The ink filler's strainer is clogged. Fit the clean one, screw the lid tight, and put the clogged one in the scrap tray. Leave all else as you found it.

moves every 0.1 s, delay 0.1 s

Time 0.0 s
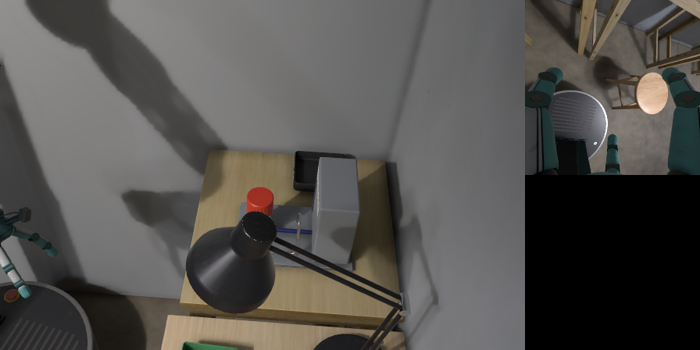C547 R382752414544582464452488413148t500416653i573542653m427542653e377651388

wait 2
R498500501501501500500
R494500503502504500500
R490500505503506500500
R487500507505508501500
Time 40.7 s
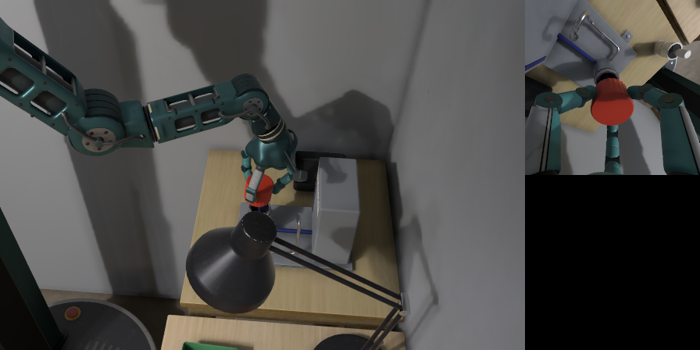C547 R503715450483598498402482490050t500466652i528516652m471517652e433658429

R471516537500504500500i463476475m538477475
R473531533i463476475m538476475
R475541527i463476475m538476475
R477545524i463476475m538476475
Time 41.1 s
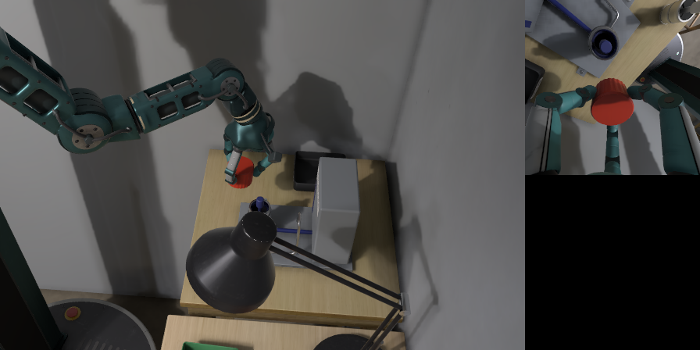C547 R492723464483599498402483495050t500466652i528516652m471517652e425661433

R481544521501501500500i463476475m538476475
R487540517i463476475m538476475
R492534511i463476475m538476475
R497526505i463476475m538476475
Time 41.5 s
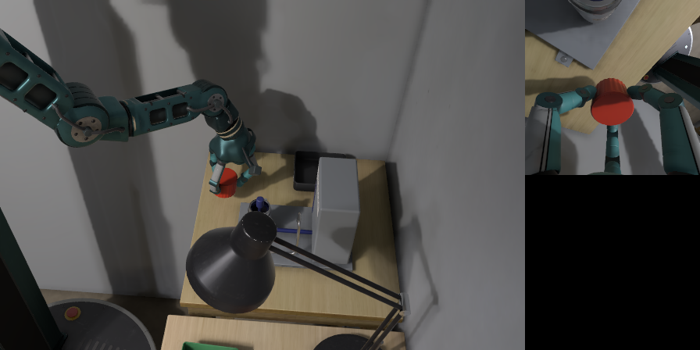C547 R484742473482598499402482495050t500466652i528516652m471517652e426659438

R500517501i463476475m538476475
R500510499i463476475m538476475
R500505499i463475475m538476475
Rt500533485i463475475m538476475
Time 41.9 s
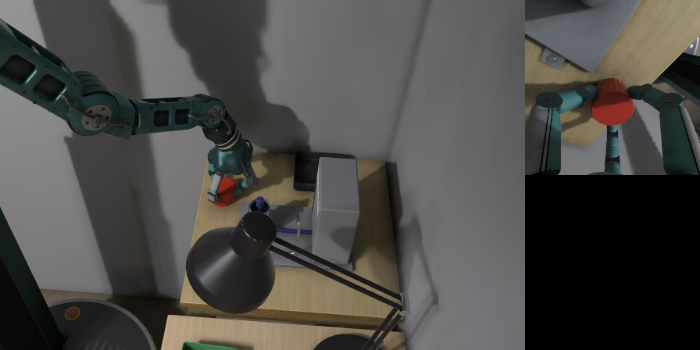C547 R484749473483599499402483495050t500466651i528516652m471517652e429657440

Ri463475475m538476475
Ri463475475m538476475
Ri463475475m538476475
Rt500518494i479486491m521486491
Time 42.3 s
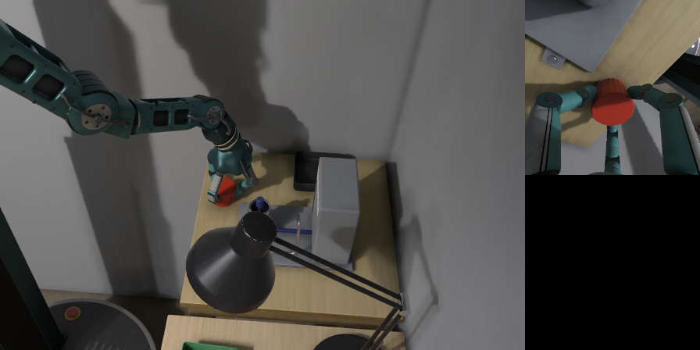C547 R484749473483599499402483495050t500466652i528516652m471517652e429657440

R499502499500501501500t500499500i499500500m501500500
Ri501500500m499500500
Rt500499500i501501500m499500500
R500497499t500499500i501501500m499500500
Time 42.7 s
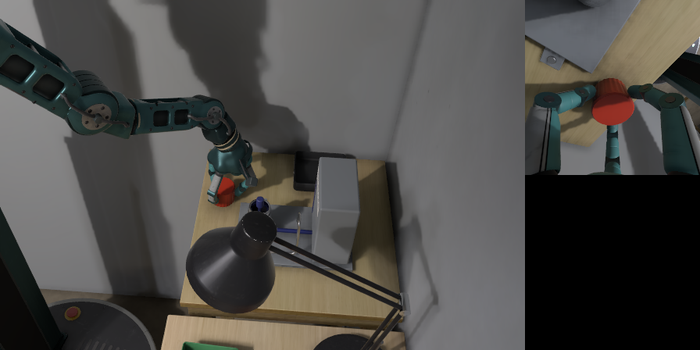C547 R484749473483599500402483496055t500464652i530517652m468518652e429657440

R500489499t500498500i501501500m499501500
R501479498500500498500t500494500i506504500m496503500
R502470496502500495500t500494501m495503500
R505468489504500487500t500497501m497502500
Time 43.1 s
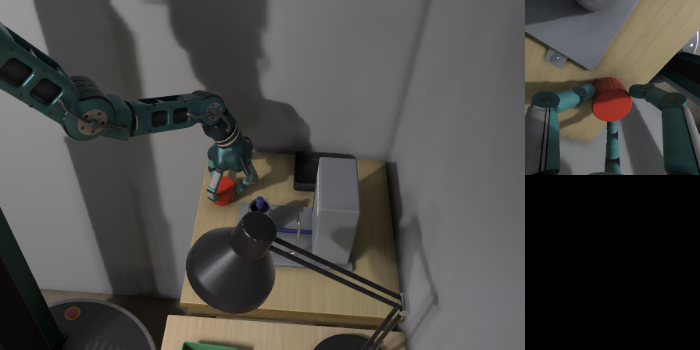C547 R484744473484599499401484496060t500461652i532518652m466519652e425660438

R510471479507499478500
R512473472508498472500
R514470467507500470500
R518466462505502472500
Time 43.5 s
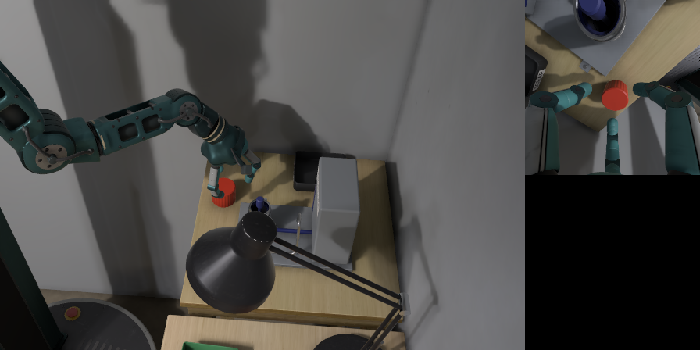C547 R489731466513599509401514495068t500458653i536521652m464521652e408669425

R524468464503502481500
R529474468500503491500
R526487477499503497500
R518499487500502499500
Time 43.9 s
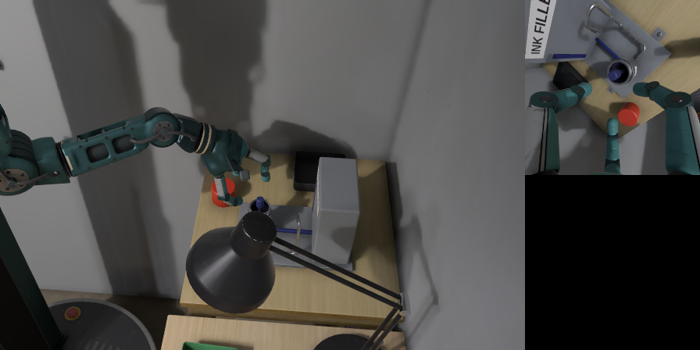C547 R501717449542590512409542500068t500458653i536521652m464521652e400670417

R509503494
R502501498
R499500499
hold
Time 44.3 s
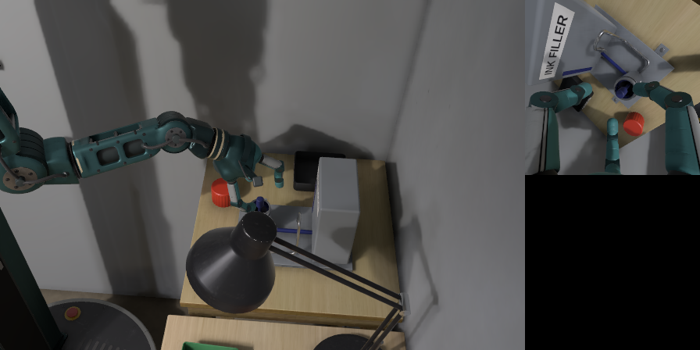C547 R504718447542590512409542501068t500458653i536521652m464521652e402670418

Rt500502500i499499500m501499500
R501501500t500508500i494496500m506496500
R501502500t500512500i490494500m510494500
R500503500t500513500i490494500m510494500
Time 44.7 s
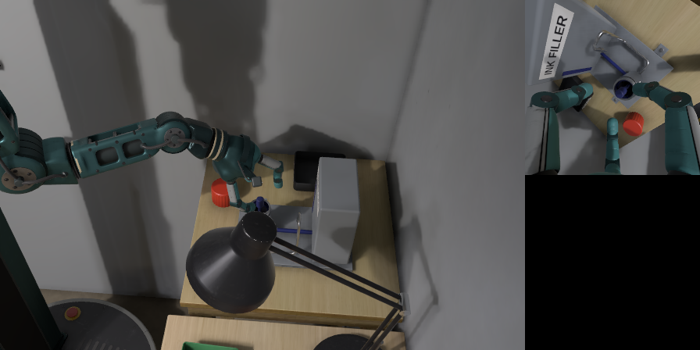C547 R504718447542590512409542501059t500463653i533519652m467519652e402670418

R499504499t500512500i490494500m510494500
R499507499t500506500i496497500m505497500
R500509499t500504500i496497500m504498500
R500510500t500502499i498499499m502499499
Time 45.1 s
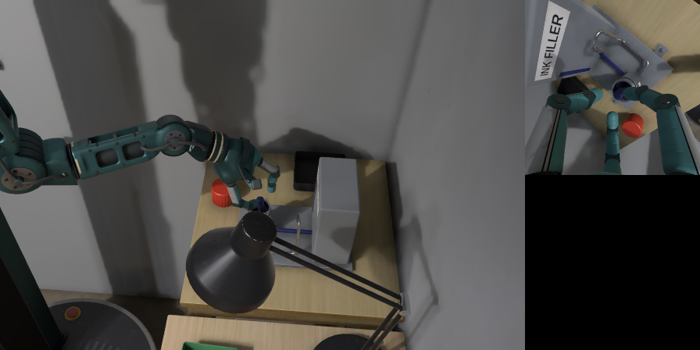C547 R504720446542590512409542501036t500476653i523514653m477514652e402670418

R500510500t500508497i491495497m508495497
R500510500t500501500i498499500m502499500
R500510500t500504499i495497498m505497498
R500508500t500496502i502501502m498501502
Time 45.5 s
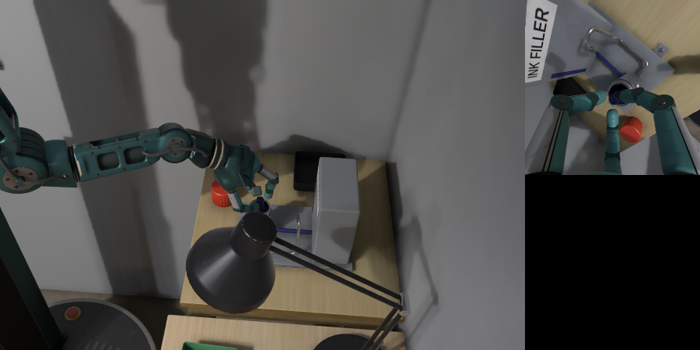C547 R504725446542590512409542501025t500480652i518511651m481511651e402670418

R500506500t500497501
R500505500
hold
R500501499
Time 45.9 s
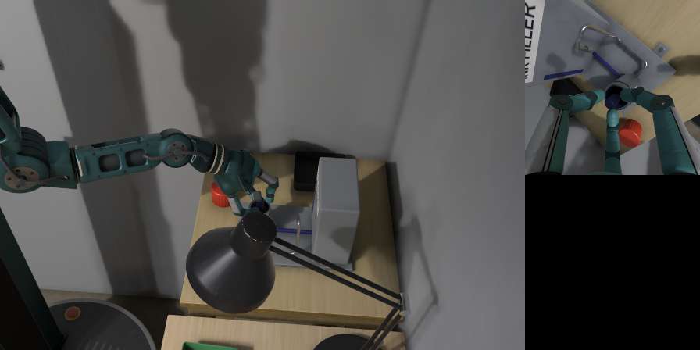C547 R504727446542590512409542501029t500477653i519511652m480511653e403670418

hold
Ri501501500
R500501500
Ri502501500
Rt500502500i500500501m502499500
Rt500505500i497498501m505497500
Rt500505500
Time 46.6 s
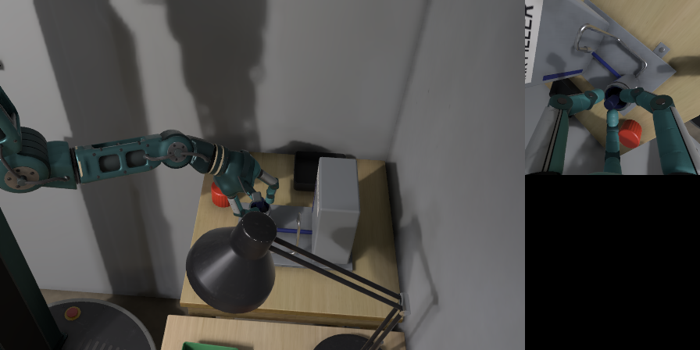C547 R504728446542590512409542501028t500478653i518511652m480511653e403670418

Rt500505500i496498500m505497500
Rt500505500i495497500m505497500
Rt500505500i495497500m505497500
Rt500501500i495497500m501499500
